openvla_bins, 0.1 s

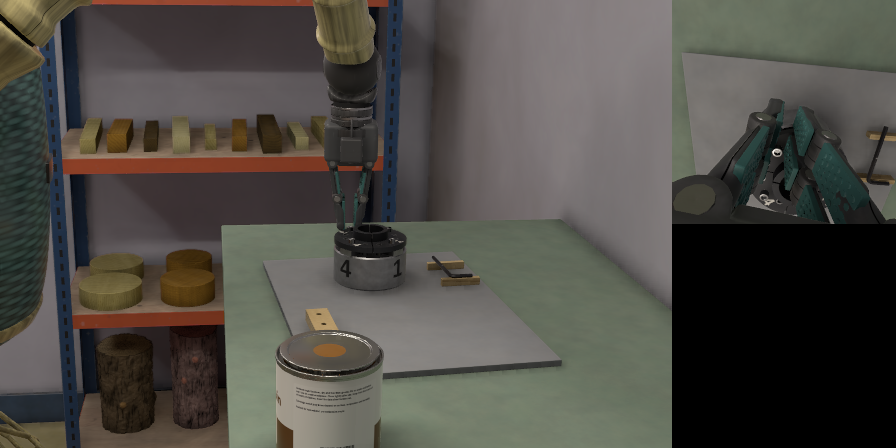R 21 -14 1525, -2 96 28, 100 1 1, 13. Base. Camera 517, 2 -96 -29

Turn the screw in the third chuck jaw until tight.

124 129 127 129 87 115 30 128 128 128
